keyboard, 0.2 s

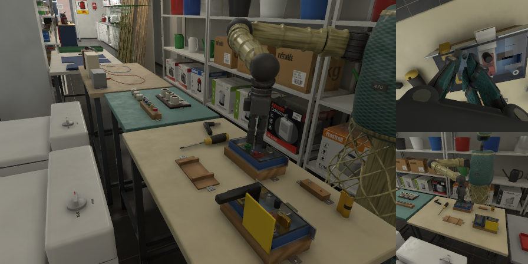R 199 373 824, -2 100 2, -13 1 -99, 13. Camera 452, 1 40 92, 100 -2 0

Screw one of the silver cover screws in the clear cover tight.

> d1 r1 w3 e15 x13
